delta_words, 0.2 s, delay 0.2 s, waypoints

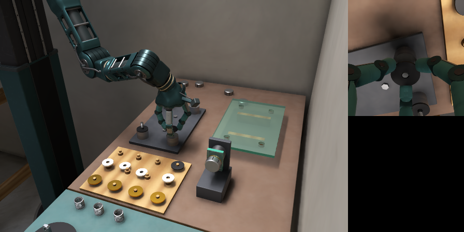R -23 547 856, 0 100 0, -93 0 -38, 32, tips 0 -24 152, 20 11 152, -23 13 152. Base. Camera 619, -2 51 86, 100 3 0

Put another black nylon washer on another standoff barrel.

R down 22 cw 1 close 15t500511496i485492493m515491493 B499500500
